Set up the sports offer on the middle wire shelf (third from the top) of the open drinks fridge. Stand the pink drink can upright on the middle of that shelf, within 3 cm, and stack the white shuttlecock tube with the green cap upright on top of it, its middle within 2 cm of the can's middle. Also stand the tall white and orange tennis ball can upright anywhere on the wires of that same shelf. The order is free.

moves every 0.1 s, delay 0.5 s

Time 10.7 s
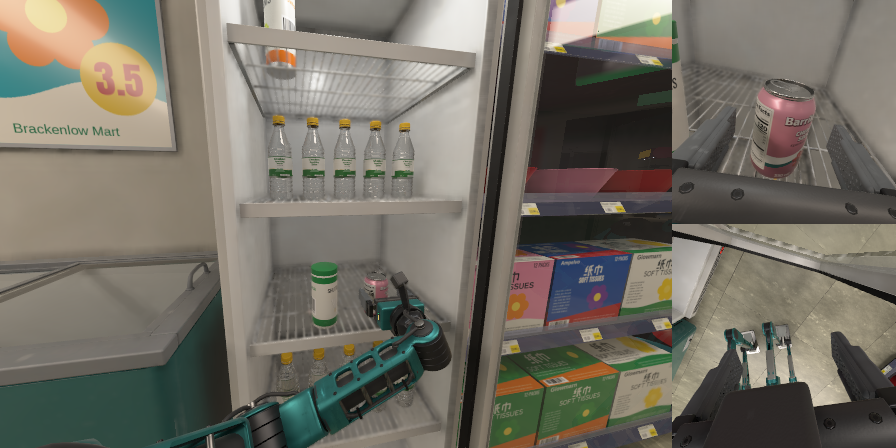C509 R609540289500600500582500443094e609498216 L529568393482506598598500518094e472589318

L500500501
hold
hold
L500500500500500500496
hold
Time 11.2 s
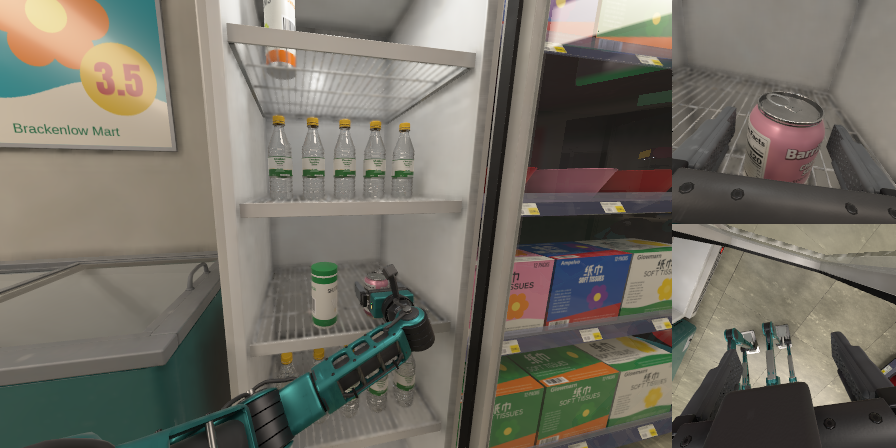C509 R609540289500600500582500443094e609498216 L527568403483506598598500518094e472587321

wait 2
L500500500500500500496
hold
L500500500500500500496
hold
L500501500500500500496
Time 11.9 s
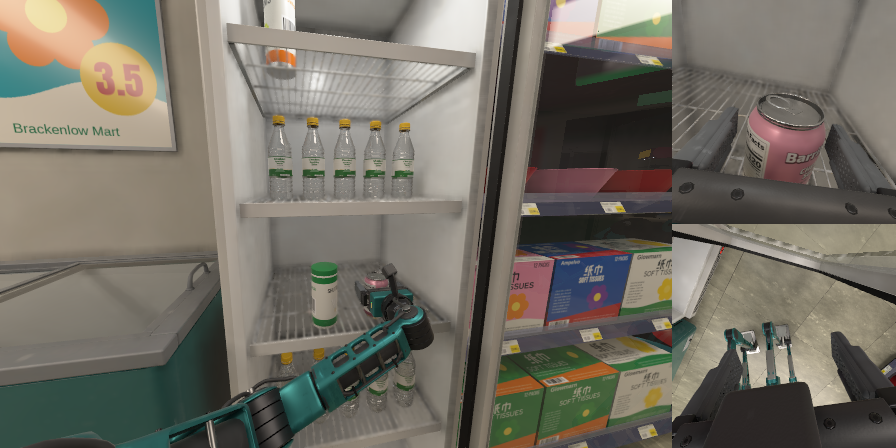C509 R609540289500600500582500443094e609498216 L527568403483506598598500517090e472586321

hold
L500500500500500501496
hold
L500500500500500500496
hold
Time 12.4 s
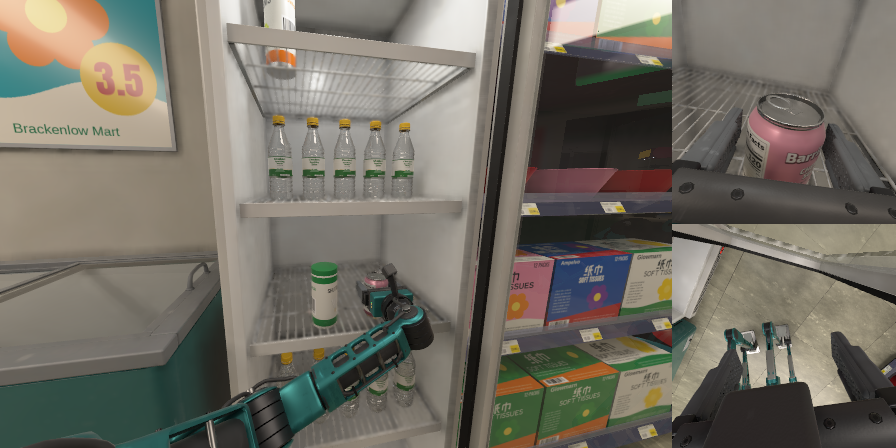C509 R609540289500600500582500443094e609498216 L527568403483506598598500518078e472586321

L500500500500500500496
hold
L500500500500500500496
hold
L500500500500500500496
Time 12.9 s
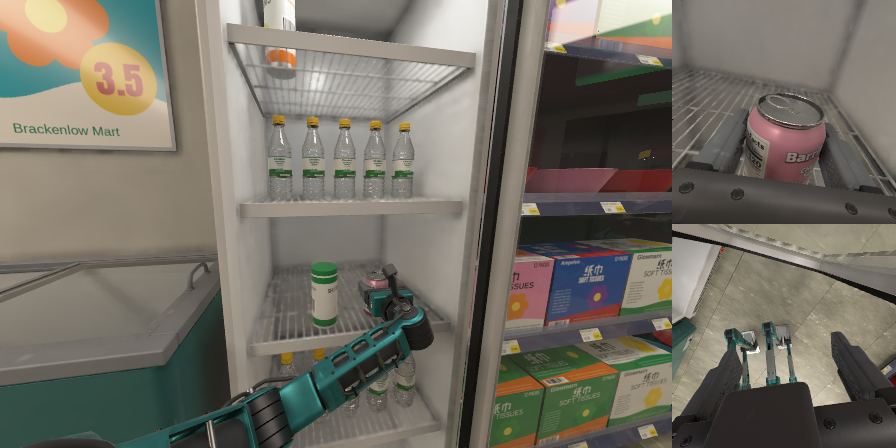C509 R609540289500600500582500443094e609498216 L527568403483506598598500518070e472586321

hold
L500498500
L500495500
L500492500
L500489500
L500491500
hold
